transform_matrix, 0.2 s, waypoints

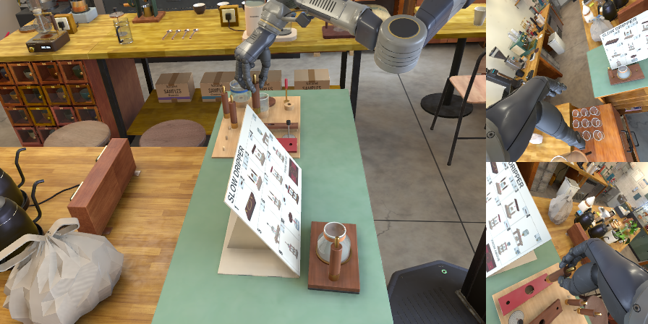R 605 -278 1140, 1 -1 -100, 96 27 1, 12, tips 15 32 124, 24 58 125, 6 60 125, -10 43 56, -22 42 51. L 362 369 1348, 0 0 -100, -100 0 0, 96, tips 15 12 123, 21 -106 124, 4 -106 125, -13 -107 122, -28 -104 102. Base. Camera 827 661 1613, -14 -79 -60, -97 24 -8
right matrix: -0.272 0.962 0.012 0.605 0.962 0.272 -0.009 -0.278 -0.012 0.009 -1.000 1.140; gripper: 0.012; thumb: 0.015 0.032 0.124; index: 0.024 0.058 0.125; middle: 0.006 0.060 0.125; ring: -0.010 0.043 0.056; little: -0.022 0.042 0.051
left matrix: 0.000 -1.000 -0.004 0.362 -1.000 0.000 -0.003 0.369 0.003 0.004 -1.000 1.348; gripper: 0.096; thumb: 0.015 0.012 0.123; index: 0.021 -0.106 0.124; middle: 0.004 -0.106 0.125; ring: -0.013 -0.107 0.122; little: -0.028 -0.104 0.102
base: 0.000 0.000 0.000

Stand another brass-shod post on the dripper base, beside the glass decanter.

right matrix: -0.289 0.957 0.006 0.580 0.957 0.289 -0.003 -0.229 -0.005 0.005 -1.000 1.143; gripper: 0.000; thumb: 0.017 0.050 0.118; index: 0.022 0.048 0.122; middle: 0.006 0.052 0.121; little: -0.022 0.042 0.050
left matrix: 0.000 -1.000 -0.002 0.362 -1.000 0.000 -0.002 0.369 0.002 0.002 -1.000 1.349
